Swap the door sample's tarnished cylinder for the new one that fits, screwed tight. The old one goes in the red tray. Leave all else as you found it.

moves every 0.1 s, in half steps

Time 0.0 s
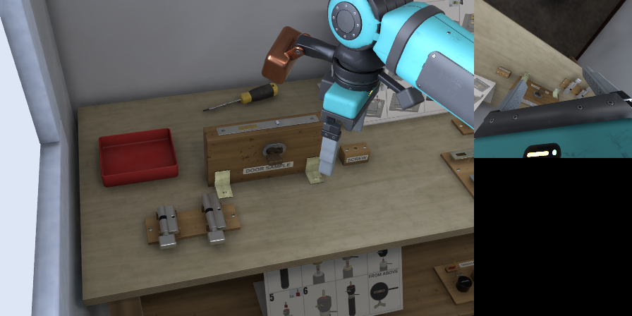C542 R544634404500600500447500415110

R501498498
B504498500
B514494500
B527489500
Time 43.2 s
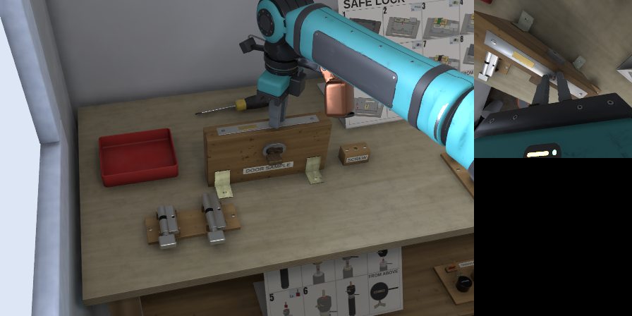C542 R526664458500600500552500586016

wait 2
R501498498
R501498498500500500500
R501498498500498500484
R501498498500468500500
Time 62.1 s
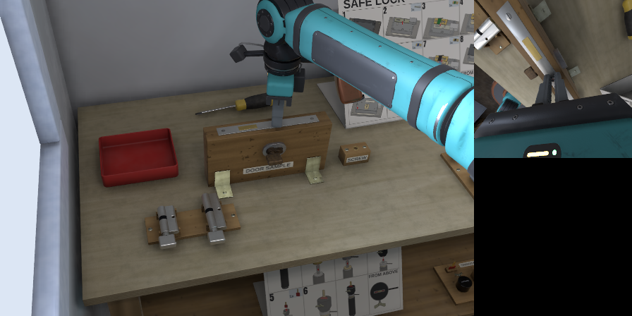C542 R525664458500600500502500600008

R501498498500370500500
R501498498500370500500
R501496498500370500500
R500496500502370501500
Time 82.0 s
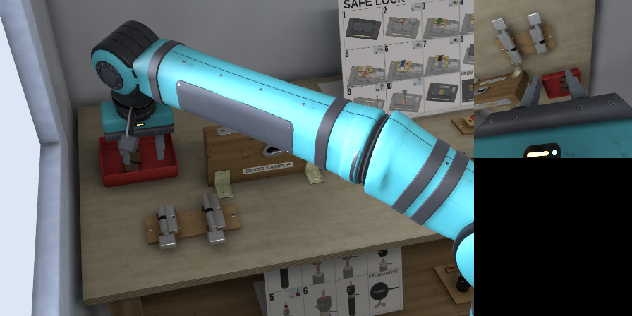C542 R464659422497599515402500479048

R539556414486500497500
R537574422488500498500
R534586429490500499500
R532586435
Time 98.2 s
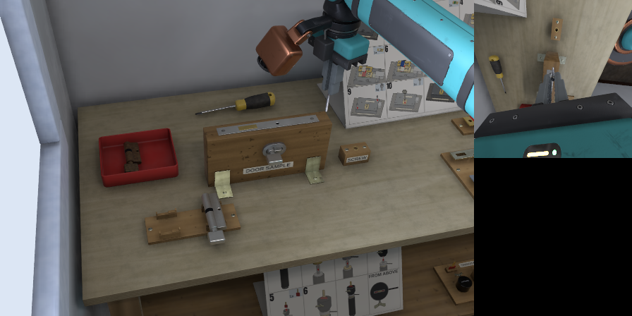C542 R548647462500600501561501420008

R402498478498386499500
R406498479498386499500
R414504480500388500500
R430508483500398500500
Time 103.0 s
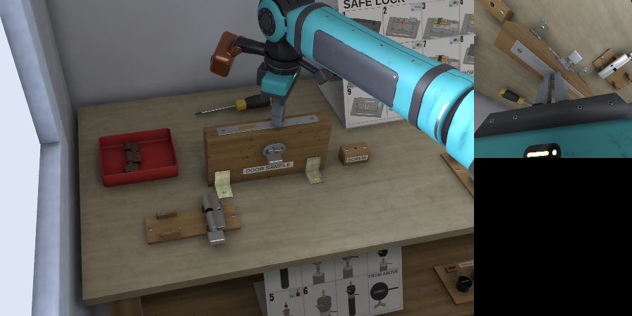C542 R526664458500600499453499412008

R499498497502630501500
R499498497500630500500
R499498497501632498500
R499498497501632498500
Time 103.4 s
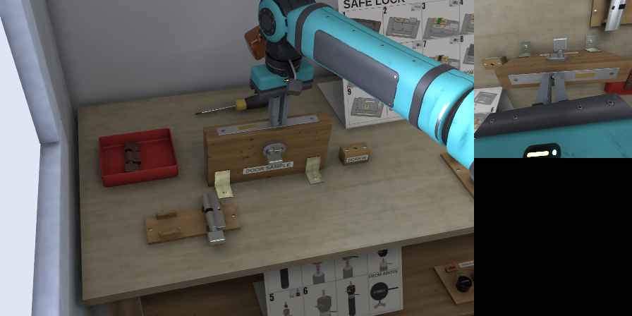C542 R526664458500600499404500474008

R499498497501630498500
R499498497500630500500
R499498497500630500500
R499498497500630500500
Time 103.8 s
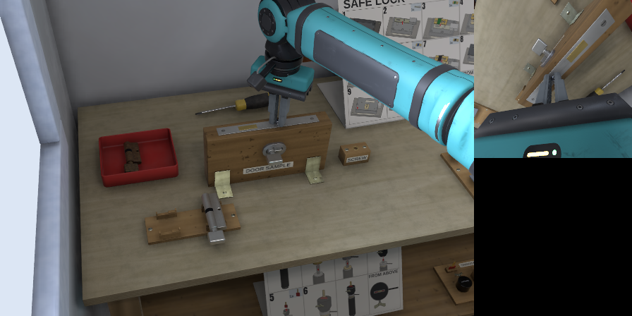C542 R526664458499600500415500552008

R499498497501630498500
R501498498501630498500
R501498498500630500500
R501498498500630500500
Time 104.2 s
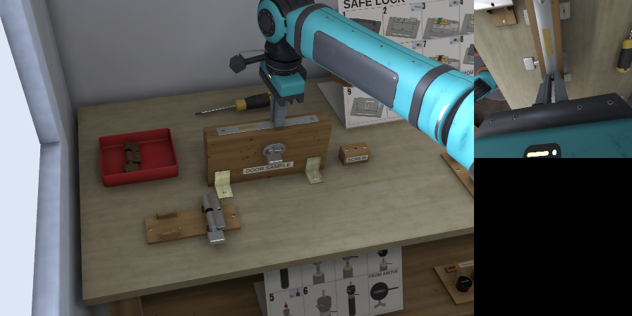C542 R526664458500600500479500598008

R501498498500630500500
R499498497498628499500
R499498497499572502500
R499498497499486502500
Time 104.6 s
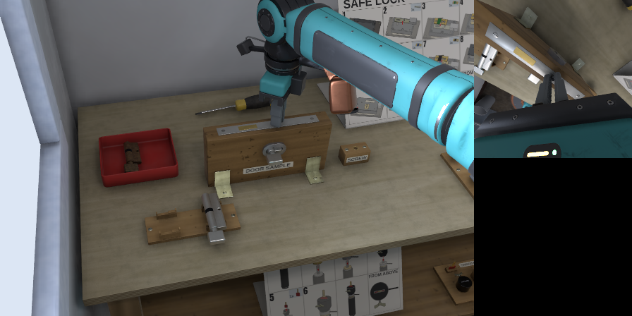C542 R526664458500600500540500591008

R499498497499410502510
R501498498500378500508
R501498498500370500500
R501496496500370500500
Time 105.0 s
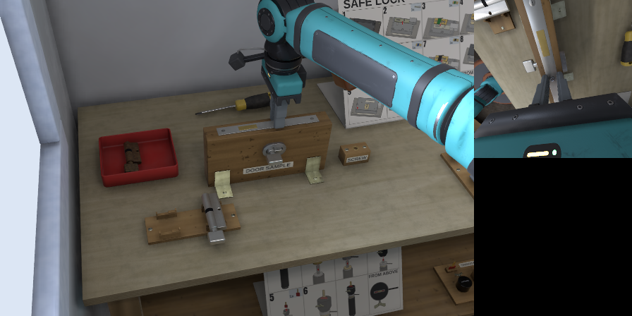C542 R526664458500600499469501595016

R501496496502370501500
R501496496502370501500
R501496496502372501500
R501498496502372501500
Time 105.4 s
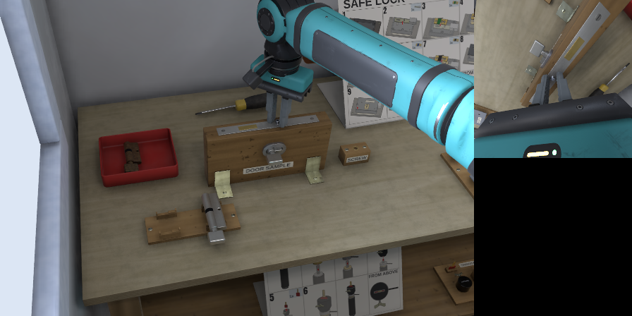C542 R526664458500600499410500543016

R501498498502372501500
R501498498500370500500
R501496498500370500500
R501496498499370502500
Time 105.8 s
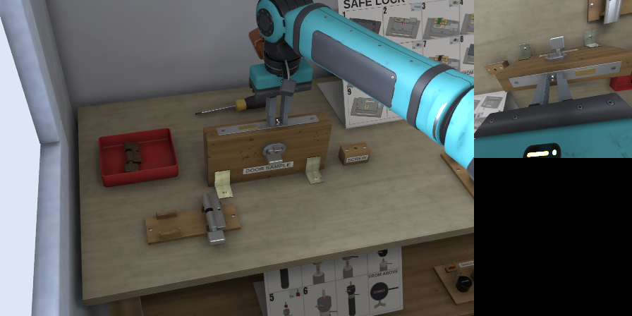C542 R526664458501600500407500464016

R501496496499372502500
R501498496499372502500
R501498496499372502500
R501498498499372502500
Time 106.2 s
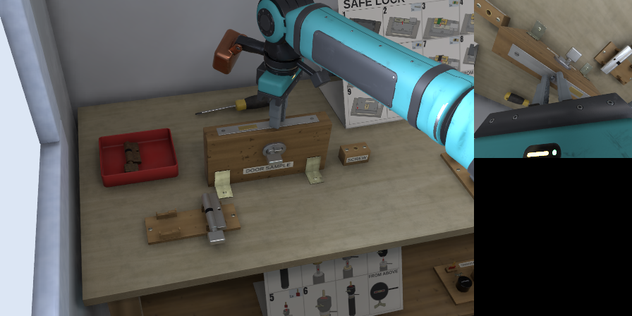C542 R526664458500600499462500408016

R501496498499370502500
R501496498502370501500
R501496498500370500500
R501498496500372500500
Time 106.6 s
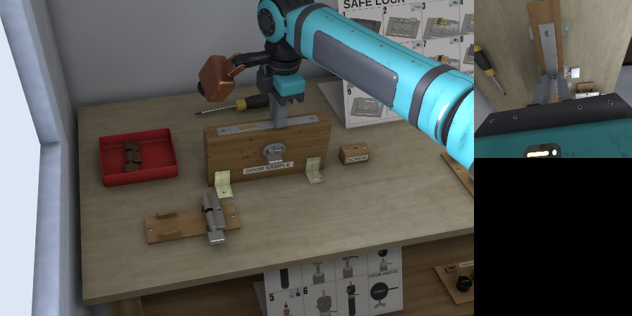C542 R526664458500600500541500409016

R499498497500372500500
R499498497499372502500
R501496498500370500500
R501498498500370500500
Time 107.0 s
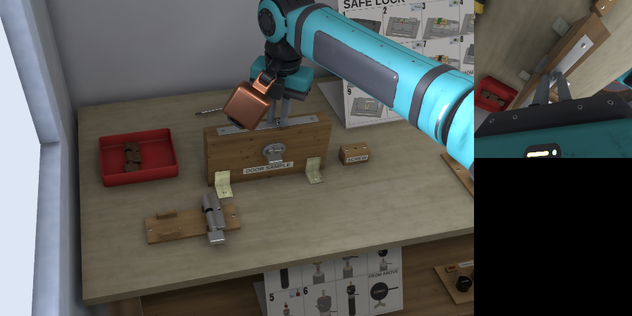C542 R526664458499600500594501467016

R501498496500384500500
R501498496498426499500
hold
R501496498501494498500
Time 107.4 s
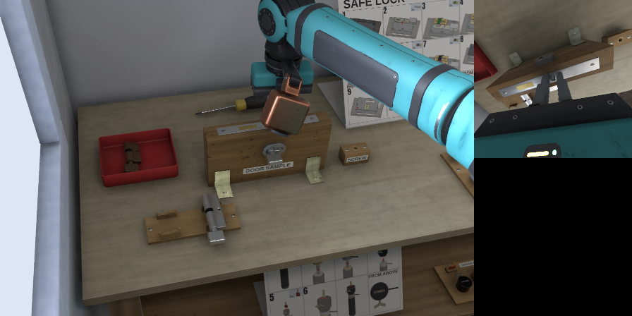C542 R526664458500600499600500510016

hold
hold
R499498497500544500484
R499498497500590500500
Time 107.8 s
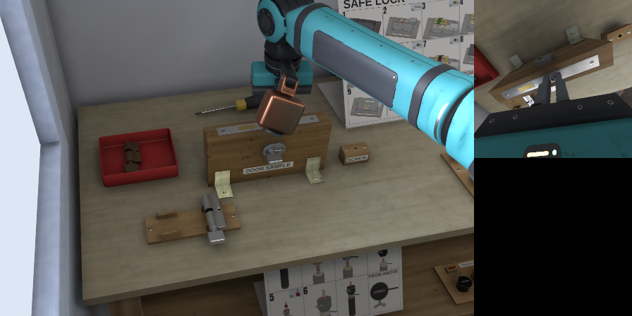C542 R526664458500600500600500496009

R501498498500622500500
R499498497500630500500
R499498497502630501500
R499498497502630501500
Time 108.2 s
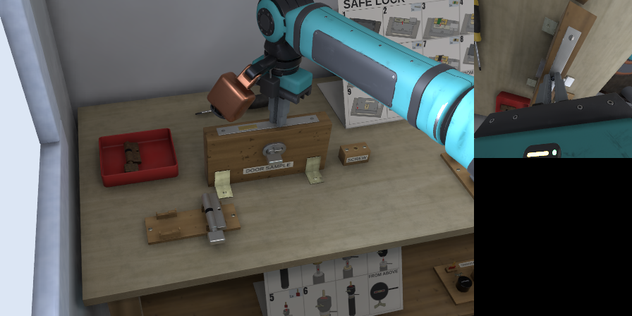C542 R526664458501600500566499425008

R499498497502630501500
R499498497501630503500
R499498497502630501500
R499498497502630501500
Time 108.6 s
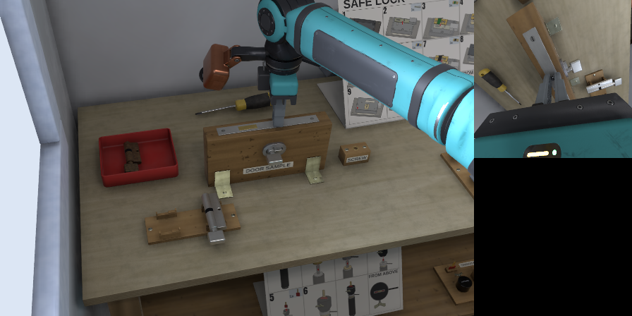C542 R526664458500600499491499400008

R499498497502630501500
R499498497502628501500
R499498497502628501500
R499498497502630501500
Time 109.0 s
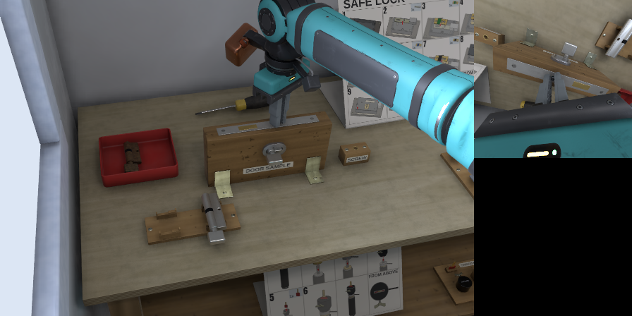C542 R526664458500600499422499438008

R499498497501630498500
R499498497501630498500
R499498497501630498500
R499496497502630501500
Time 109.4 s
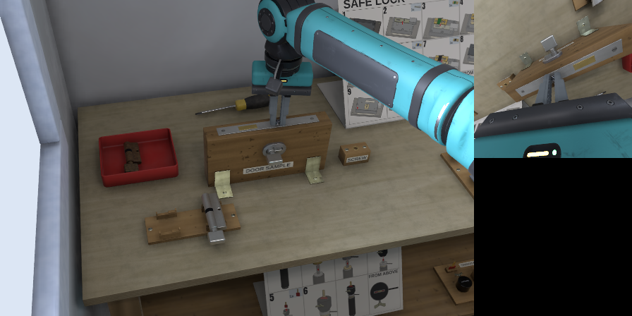C542 R526664458500600500401500514008

R499496497500628500500
R499496497500628500500
R499496497500630500500
R499496497501630498500
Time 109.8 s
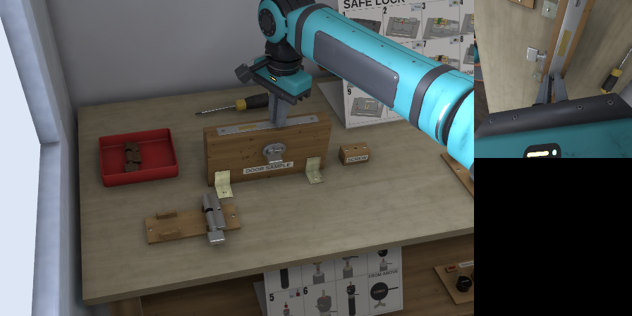C542 R526664458499600500442500582008

R499496497500630500500
R499496497498628499500
R499496497500630500500
R499496497500628500500
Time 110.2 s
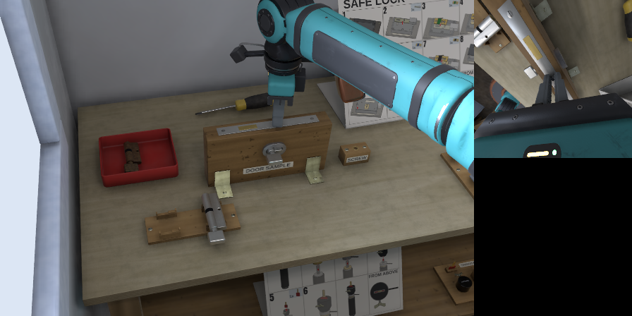C542 R526664458500600500520500598008

R499496497500574500500
R499496497499486502500
R499496497499412502510
R499496497499378502508
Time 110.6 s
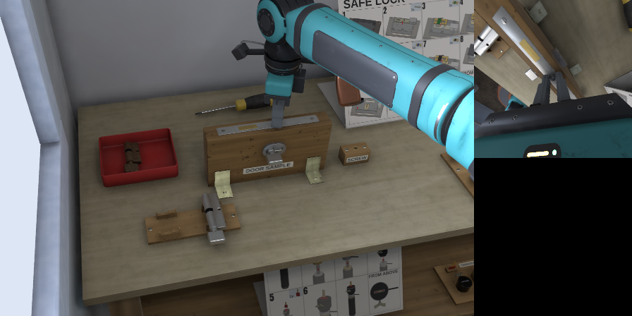C542 R526664458500600500510500599017

R501496498500368500500
R501498496500368500500
R501498496502370501500
R501498496501372503500
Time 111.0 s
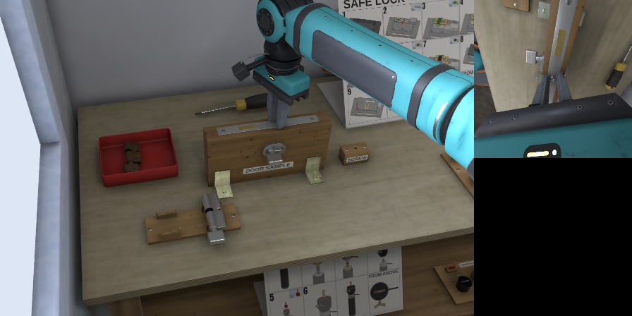C542 R525664458500600500434500575016

R501496498501372503500
R501496498500370500500
R501496498502370501500
R501498496502370501500
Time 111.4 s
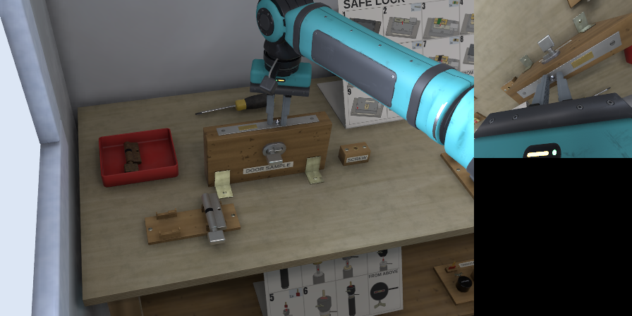C542 R525664458500600500400500503016

R501498496501372503500
R501498496500372500500
R501498498500372500500
R501496498500370500500
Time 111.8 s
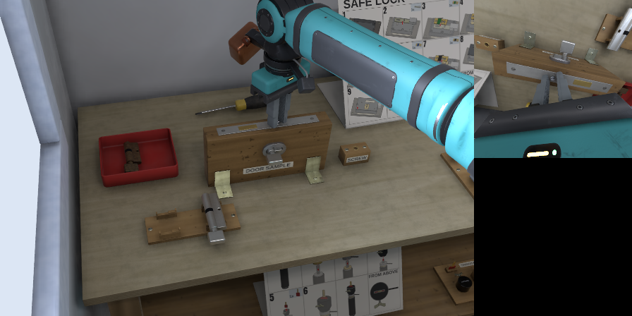C542 R526664458500600500428500430016

R501496498499370502500
R501496496499372502500
R501498496499372502500
R501498496499372502500
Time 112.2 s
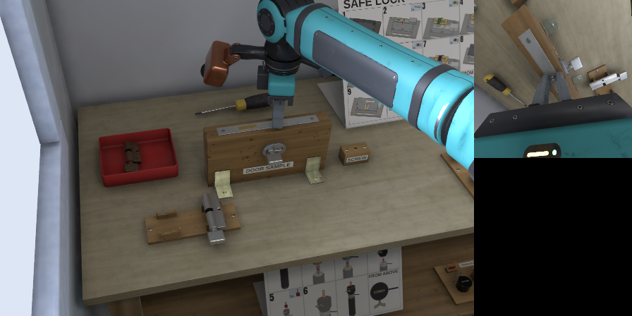C542 R526664458500600500502500400016

R501498498500370500500
R501496498500370500500
R501496498500370500500
R501496498500372500500
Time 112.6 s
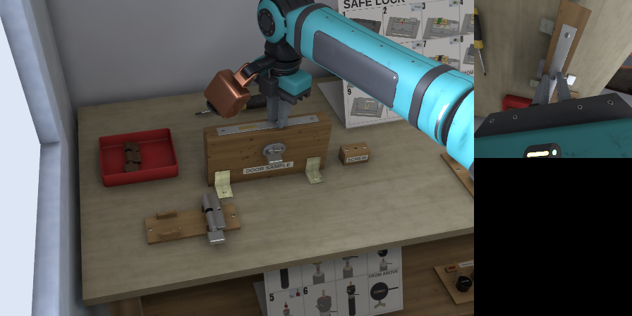C542 R526664458500600500574500433016

R501498498500372500500
R499498497500372500500
R499498497498384499500
R501498498498424499500
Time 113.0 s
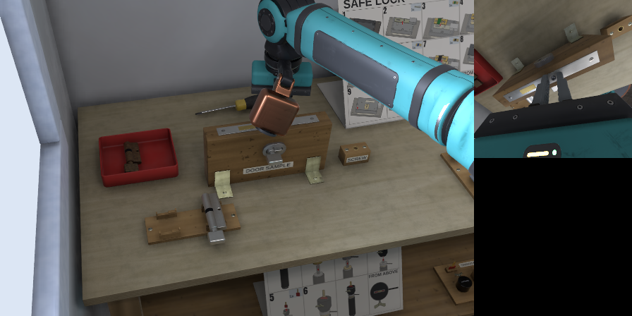C542 R526664458500600500600500502016

hold
R501496496
hold
hold
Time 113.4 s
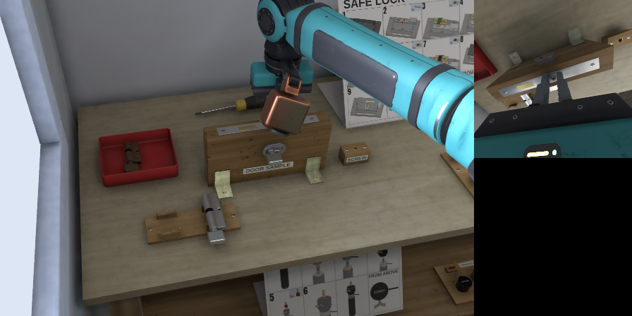C542 R526664458500600499600500510016

R501498498502546501484
R501498498500590500500
R501498496500622500500
R499498497500628500500
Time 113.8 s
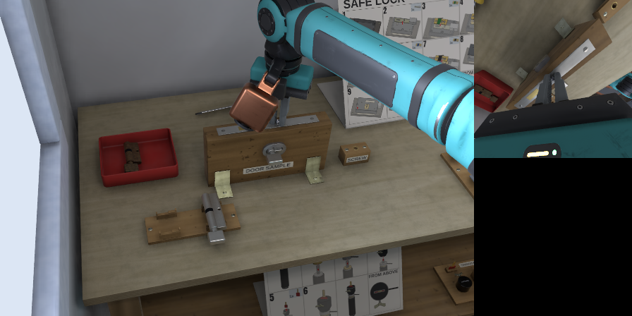C542 R526664458500600499591500458008

R499498497502630501500
R499498497502630501500
R499498497500630500500
R499498497500630500500
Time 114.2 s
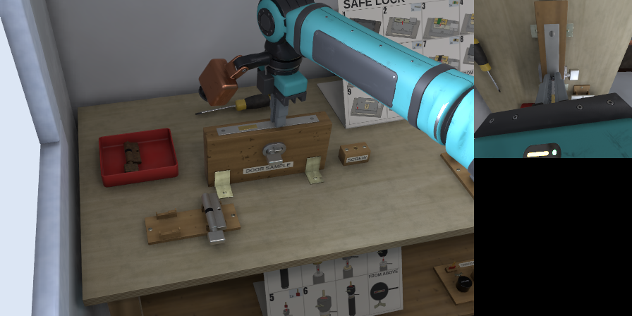C542 R526664458500600499531499405008

R499498497502630501500
R499496497502628501500
R499496497502628501500
R499496497502628501500
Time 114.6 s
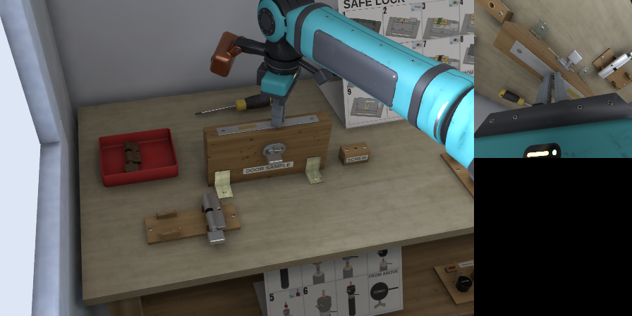C542 R526664458500600499452499412008

R499496497503630499500
R499496497503630499500
R499496497503630499500
R499496497502628501500
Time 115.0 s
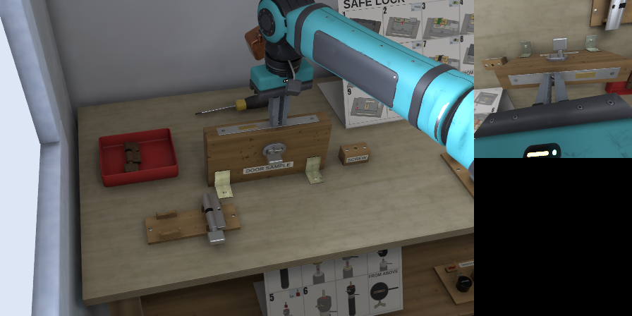C542 R526664458500600500403500474008

R499496497500628500500
R499496497500628500500
R499496497501630498500
R499496497501630498500
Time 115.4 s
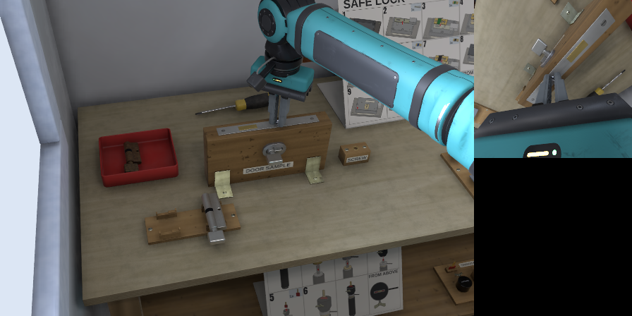C542 R526664458500600500415500552008

R499496497501628498500
R499496497500628500500
R501496498500628500500
R501496498500630500500
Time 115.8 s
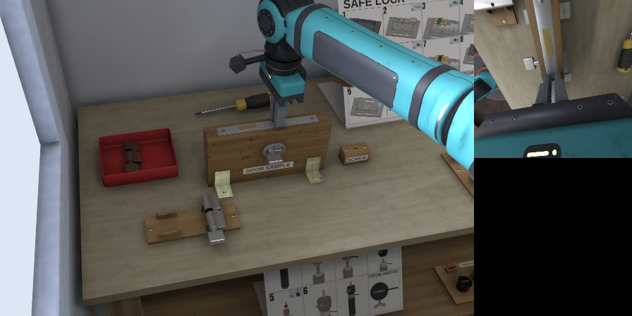C542 R526664458500600500479500598008

R501496498500630500500
R499496497500628500500
R499496497500572500500
R499496497499486502500
